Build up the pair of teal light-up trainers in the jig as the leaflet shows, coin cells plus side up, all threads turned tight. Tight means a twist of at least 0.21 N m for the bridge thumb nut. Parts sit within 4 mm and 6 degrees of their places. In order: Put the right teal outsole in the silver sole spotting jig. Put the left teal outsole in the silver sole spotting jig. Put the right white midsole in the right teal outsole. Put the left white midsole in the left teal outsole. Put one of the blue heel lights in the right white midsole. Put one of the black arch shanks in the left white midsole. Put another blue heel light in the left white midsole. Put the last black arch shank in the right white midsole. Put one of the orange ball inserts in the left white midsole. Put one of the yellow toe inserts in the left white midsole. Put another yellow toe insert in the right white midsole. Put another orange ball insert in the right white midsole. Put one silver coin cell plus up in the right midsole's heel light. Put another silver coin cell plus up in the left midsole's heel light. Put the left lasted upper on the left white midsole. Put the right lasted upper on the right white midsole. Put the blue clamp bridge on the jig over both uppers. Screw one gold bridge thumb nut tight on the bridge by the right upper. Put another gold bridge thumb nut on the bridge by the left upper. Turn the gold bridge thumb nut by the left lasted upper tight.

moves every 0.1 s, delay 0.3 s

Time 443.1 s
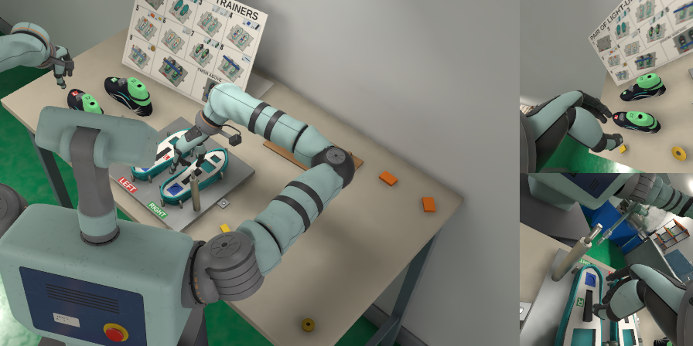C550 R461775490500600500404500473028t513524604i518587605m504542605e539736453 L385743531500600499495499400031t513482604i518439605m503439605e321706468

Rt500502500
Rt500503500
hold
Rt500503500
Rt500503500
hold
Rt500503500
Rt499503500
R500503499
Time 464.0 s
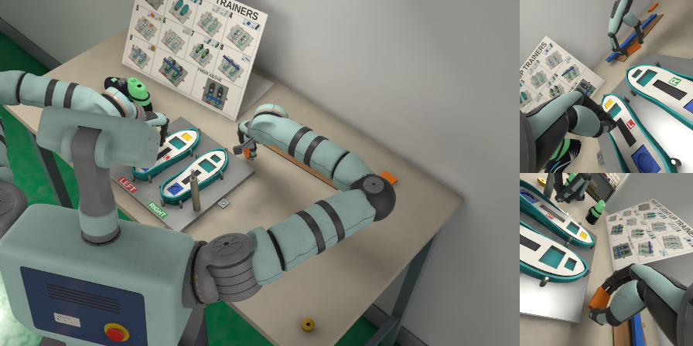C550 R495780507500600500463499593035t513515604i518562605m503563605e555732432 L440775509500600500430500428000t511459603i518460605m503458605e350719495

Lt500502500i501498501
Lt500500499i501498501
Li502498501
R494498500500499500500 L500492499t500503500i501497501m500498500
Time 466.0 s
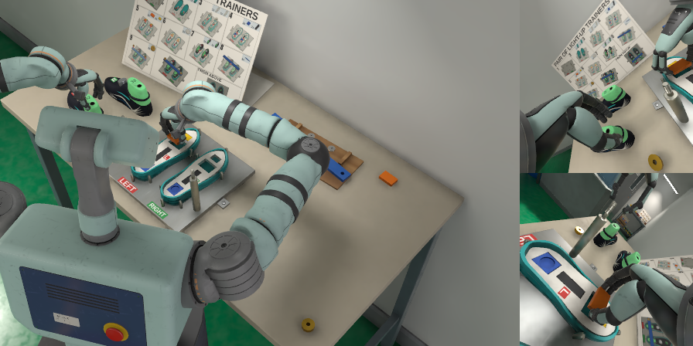C550 R448780518500600500429500570035t512515604i518562605m503563605e527738462 L394759529501600500462500408031t512482605i518439606m503439605e319714471

R501498499 L451518520501488501500
L456520518501489501500
L465524515500491501500e498504499
L477524509500494500500e501503503
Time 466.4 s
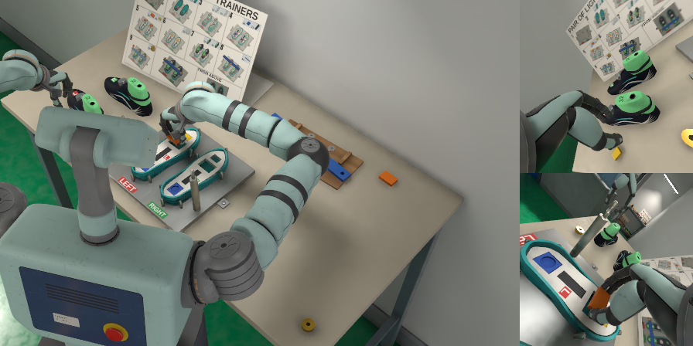C550 R448780518500600500429500570035t512515604i518562605m503563605e527738462 L372768539501600500480500402031t512482605i518439606m503439605e313717464

L490519504
L498512500
L501504499501500501500
hold
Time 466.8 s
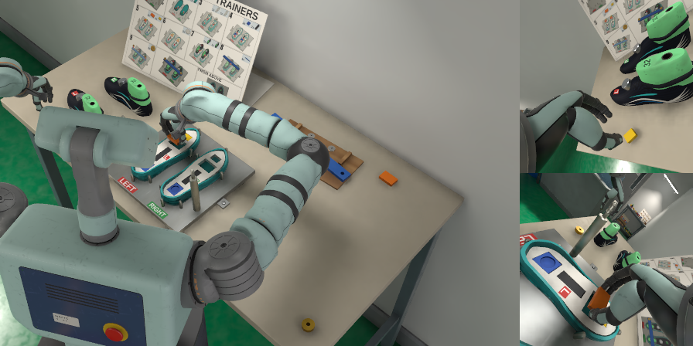C550 R448780518500600500429500570035t512515604i518562605m503563605e527738462 L361779544501600499489500401031t512482605i518439606m503439605e312718464

hold
hold
hold
L502498498
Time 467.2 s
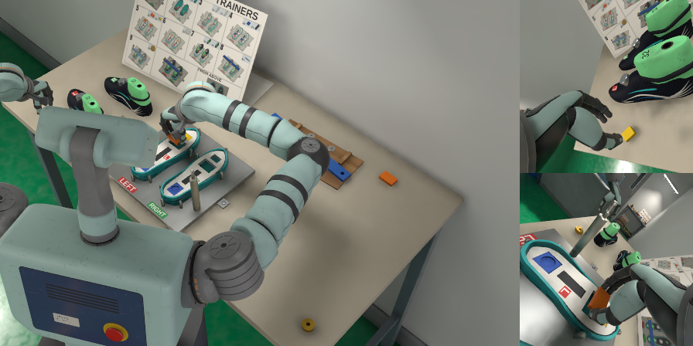C550 R448780518500600500429500570035t512515604i518562605m503563605e527738462 L361781544500600500489500401031t512482605i518439606m503439605e312719464

R502498498
hold
R501499499
L501498499
hold
R501501498 L501503498
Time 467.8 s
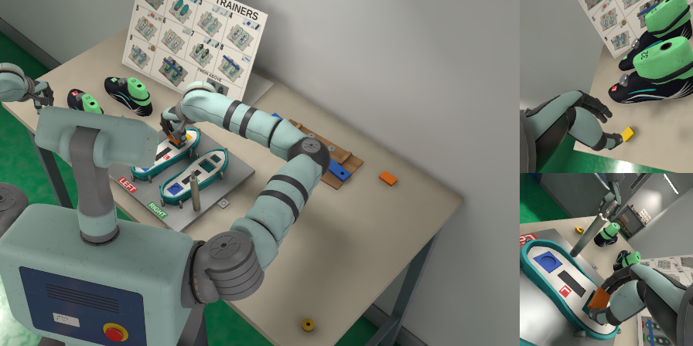C550 R449780518500600500429500570035t512515604i518562605m503563605e527738462 L361781544500600500489500401031t512482605i518439606m503439605e312719464

R501505498500499500500 L501510497
R501507499 L501516498
R500507499 L500520498
R500504499 L500518498
L501514498
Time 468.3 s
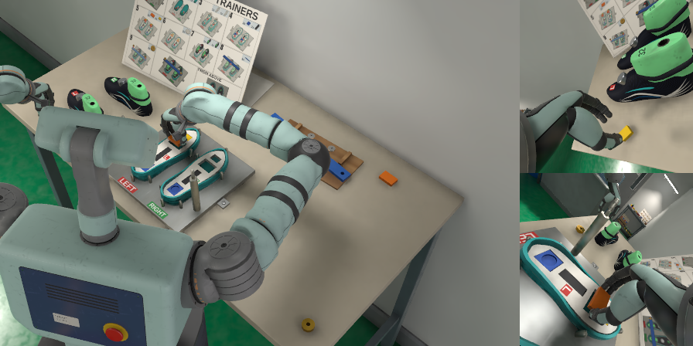C550 R449782518500600500428500570035t512515604i518562605m503563605e527740462 L361784544500600500489500401031t512482605i518439606m503439605e313720465

R501499498 L501508499
hold
hold
Ri500494499m500497500 Lt500499500i500501500m500501500
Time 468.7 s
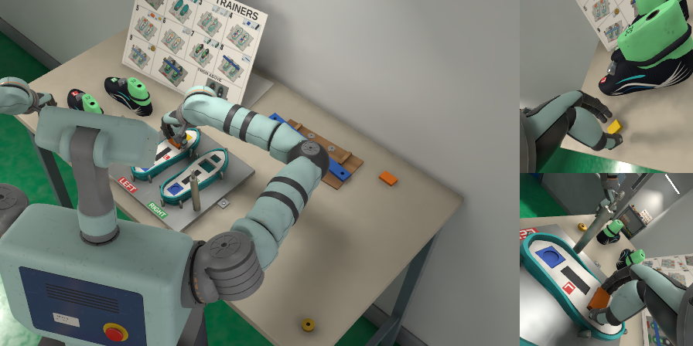C550 R449784518500600500428500570035t512515604i518562605m503563605e527741462 L361792544500600500489500401031t512482605i518439606m503439605e313722467

Rt500505500i500497500m500498500 L501498498500499500500t500494500i500506500m500505500
Rt500499500i500501500m500500499
Rm500501500 L500498499t500494500i500506500m500506500
Rt500499500i500502500m500502500 Lt500495500i500506500m500506500
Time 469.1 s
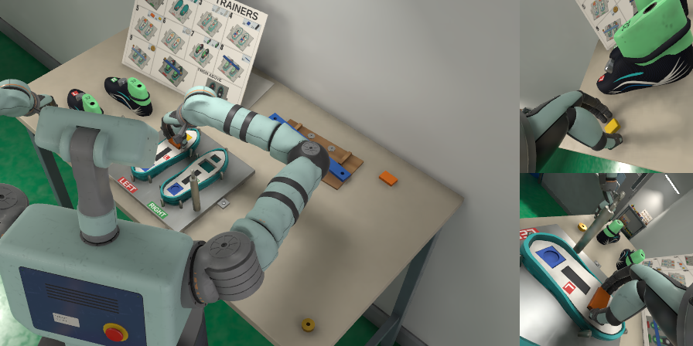C550 R449784518500600500428500570036t512515605i518562605m503563605e527741462 L361793544500600500489500401028t513481605i518440606m503440605e313722467

Rt500499500i500503500m500503500 Lt500495500i500506500m500506500
R500497499t500497500i500504500m500504500 L501498499t500495500i500506500m500506500
R500489499t500495500i500507500m500505500 Lt500498499i500502499m500501499
R503479498t500497500i500505500m500503500 Lt501494498i500504498m500501499
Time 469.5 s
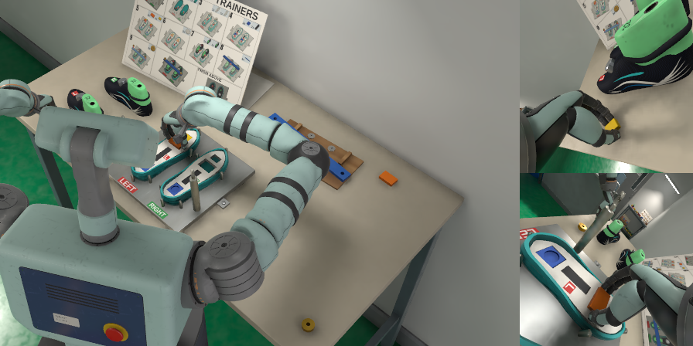C550 R449784518500600500428500570040t512512605i518564605m503565605e527741462 L361793544500600500490500401015t513475605i518448606m503447606e313722467

R517475495500505500500i500503500 Lt501489496i499506497m500502498
R533475493500511500500 L501496498t501487496i499507497m500503498
R546484491500516501500 L501487498t501489497
R555494489500519501500 L503477498500501500500i500508498m500504499
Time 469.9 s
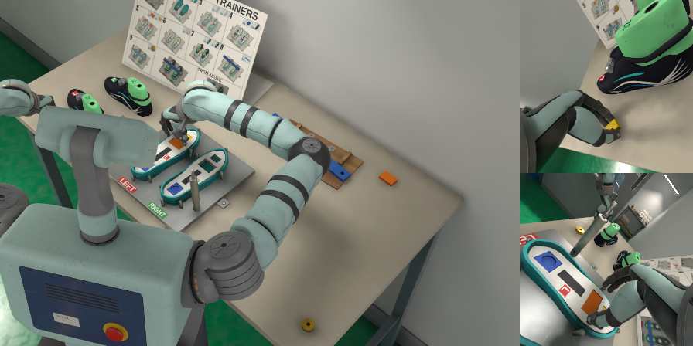C550 R452777518501600500430500572048t512509605i518570605m503569605e530736460 L361793544500600500490500401013t513474605i518449605m503448605e313722467

R559498489500520500500t501500500 L509466497500502500500
R559499489499520499500 L516457494500503500500
R559499489499520499500 L529459489500504500500
R559499489500520500500 L541466485500506500500
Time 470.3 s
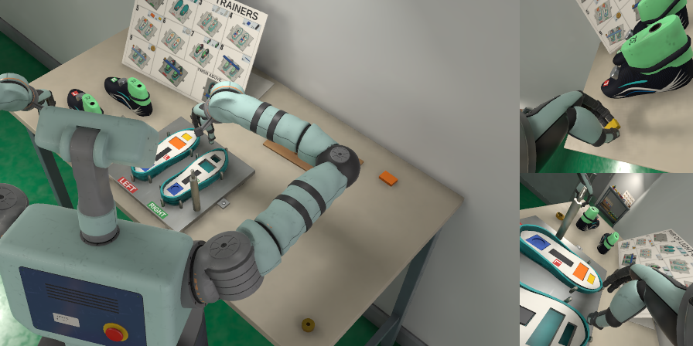C550 R474773514500600501452499588049t512509605i518570605m503569605e544731447 L363784543500600500488500401012t513473604i518449605m503448605e313720465

R559499489500520500500 L549473483500508500500
R559499489499520500500 L552478482500509500500e518491520
R559499489499520500500 L552480482500509500500e521490522
R558498489500521499500 L552480481500509500500
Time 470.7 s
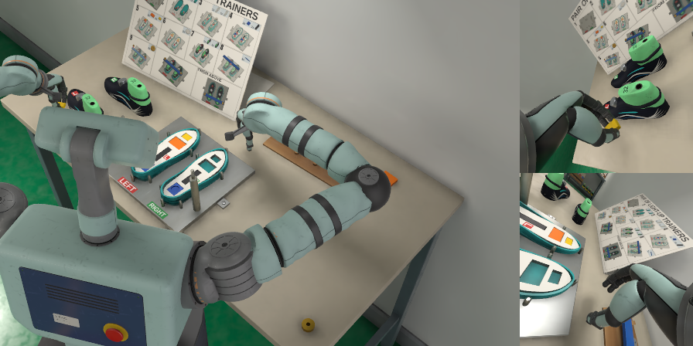C550 R500773509500600501481499598048t513509605i518570605m503569605e555728431 L379769538500600501479501402012t513473604i518449605m503448605e316717468

R557498488500520499500 L552480481499509500500
R557499488500520499500 L552480481499509500500
R558499489499520499500 L552480482500509499500
R558498490499520499500 L552480482500508499500
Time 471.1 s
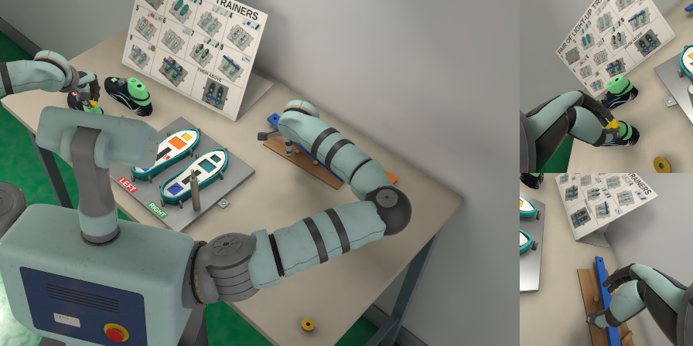C550 R526773504499600500512500599048t513509605i518570605m503569605e560725416 L403760530500600500466500406012t513473604i518449605m503448605e326712478

R557498489500520499500 L551481482500508499500
R557498489501520500500 L551480481500509499500
R557498489500520500500 L551480481500509500500e542486513
R555499489500520499500e500498497 L551481481500509500500e544486510
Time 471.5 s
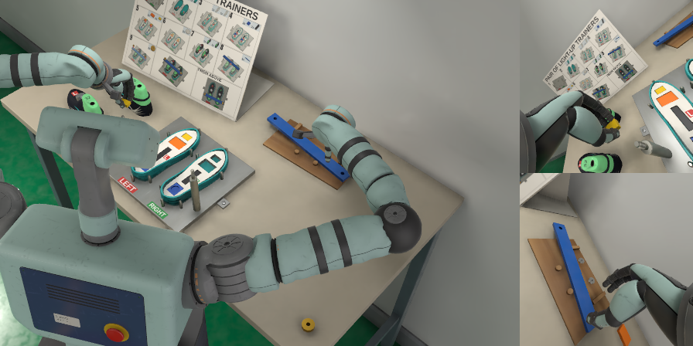C550 R552773500500600500542500591048t513509605i518570605m503569605e562723406 L426752522500600500454500411012t513473604i518449605m503448605e341708487

R550505491500518499500 L551480482500509499500
R541510492500515499500 L551481482500509499500
R524515495500509499500 L551489482501509499500
R508515498 L549499482501508499500
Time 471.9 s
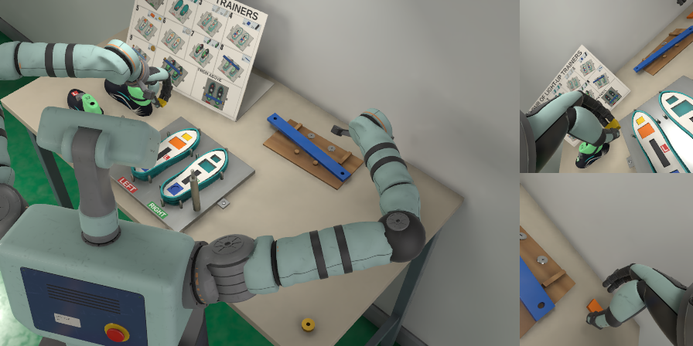C550 R577774495499600500567501575048t513509605i518570605m503569605e562722402 L450744513499600500442499418012t513473604i518449605m503448605e361701491

R500509500500501499500 L540519485500507499500
L528539489500505498500
L513550495500503498500
L503555498
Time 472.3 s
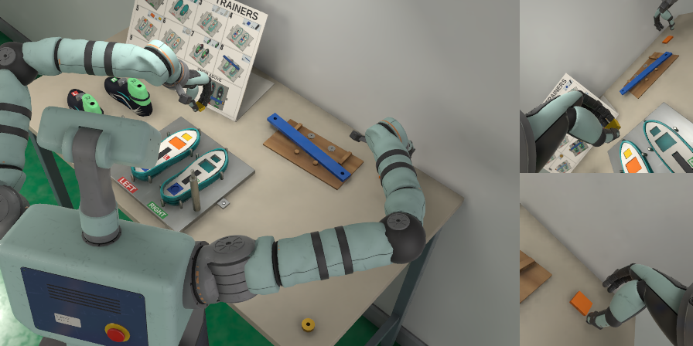C550 R584780494499600500573500569048t513509605i518570605m503569605e562724403 L471745506499600500433499426012t513473604i518449605m503448605e381701493

L499553499
L498546499
R499498498 L498534499
L498521499
